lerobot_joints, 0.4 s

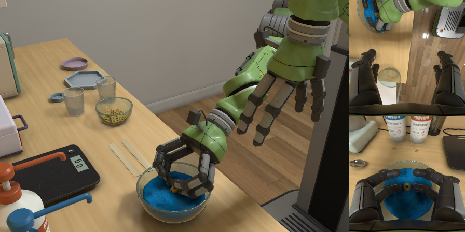R joints -32 24 51 15 137 44 -64, 756 134 66, 84 15 -52, 18 -98 1, 23, tips 18 -19 130, 18 20 131, -18 19 131, -18 -19 131. L joints 7 29 86 5 115 159 109, 598 245 221, 7 -6 -100, -100 -6 -6, 126, tips 18 74 147, 18 -74 147, -18 -74 147, -18 74 147. Torso joints 708. Camera 1048 611 562, -46 -72 -52, -84 54 0
{"right_j1.pos": -32.3, "right_j2.pos": 24.5, "right_j3.pos": 50.6, "right_j4.pos": 15.3, "right_j5.pos": 136.8, "right_j6.pos": 44.0, "right_j7.pos": -63.8, "right_grip.pos": 18, "right_thumb_x.pos": 18.4, "right_thumb_y.pos": -19.3, "right_thumb_z.pos": 130.5, "right_index_x.pos": 18.4, "right_index_y.pos": 19.6, "right_index_z.pos": 130.9, "right_middle_x.pos": -18.4, "right_middle_y.pos": 19.1, "right_middle_z.pos": 130.8, "right_ring_x.pos": -18.4, "right_ring_y.pos": -19.2, "right_ring_z.pos": 130.8, "left_j1.pos": 7.1, "left_j2.pos": 29.5, "left_j3.pos": 85.7, "left_j4.pos": 5.1, "left_j5.pos": 115.0, "left_j6.pos": 158.8, "left_j7.pos": 108.9, "left_grip.pos": 100, "left_thumb_x.pos": 18.4, "left_thumb_y.pos": 74.0, "left_thumb_z.pos": 146.6, "left_index_x.pos": 18.4, "left_index_y.pos": -74.1, "left_index_z.pos": 146.5, "left_middle_x.pos": -18.4, "left_middle_y.pos": -74.1, "left_middle_z.pos": 146.5, "left_ring_x.pos": -18.4, "left_ring_y.pos": 74.1, "left_ring_z.pos": 146.5, "t1.pos": 707.6}

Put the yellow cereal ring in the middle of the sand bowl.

{"right_j1.pos": -32.5, "right_j2.pos": 22.1, "right_j3.pos": 56.2, "right_j4.pos": 15.6, "right_j5.pos": 137.7, "right_j6.pos": 47.7, "right_j7.pos": -67.4, "right_grip.pos": 22, "right_thumb_x.pos": 18.4, "right_thumb_y.pos": -23.1, "right_thumb_z.pos": 130.4, "right_index_x.pos": 18.4, "right_index_y.pos": 23.2, "right_index_z.pos": 130.9, "right_middle_x.pos": -18.4, "right_middle_y.pos": 23.3, "right_middle_z.pos": 130.8, "right_ring_x.pos": -18.4, "right_ring_y.pos": -23.4, "right_ring_z.pos": 130.8, "left_j1.pos": 7.0, "left_j2.pos": 29.4, "left_j3.pos": 85.8, "left_j4.pos": 5.0, "left_j5.pos": 114.9, "left_j6.pos": 158.8, "left_j7.pos": 108.8, "left_grip.pos": 100, "left_thumb_x.pos": 18.4, "left_thumb_y.pos": 74.0, "left_thumb_z.pos": 146.6, "left_index_x.pos": 18.4, "left_index_y.pos": -74.1, "left_index_z.pos": 146.5, "left_middle_x.pos": -18.4, "left_middle_y.pos": -74.1, "left_middle_z.pos": 146.5, "left_ring_x.pos": -18.4, "left_ring_y.pos": 74.1, "left_ring_z.pos": 146.5, "t1.pos": 707.7}
